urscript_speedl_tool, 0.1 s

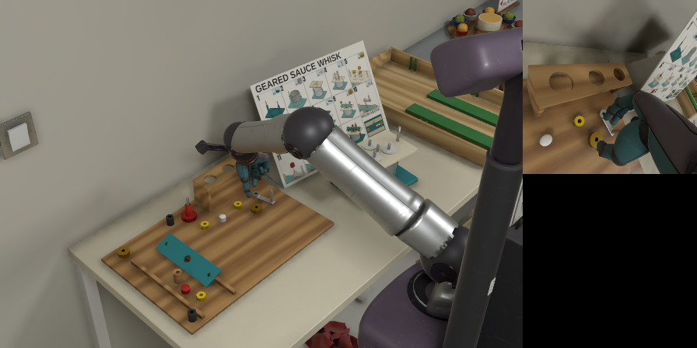R -45 1160 1425, 8 99 -12, 13 11 99, 34, tips 15 22 124, 24 71 126, 6 71 125, -9 40 66, -21 39 59. Base. Camera 1248, -1 62 79, 100 1 0

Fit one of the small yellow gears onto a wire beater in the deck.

speedl(in_tool([0.063, 0.004, 0.018, -0.13, 0.23, 0.69]), a=5)
rq_move(164)
set_thumb([0.000, 0.000, 0.000])
set_index([0.000, 0.000, 0.000])
set_middle([0.000, 0.000, 0.000])
set_ring([0.000, 0.000, 0.000])
set_little([0.000, 0.000, 0.000])
set_base([0.000, 0.000, 0.00])
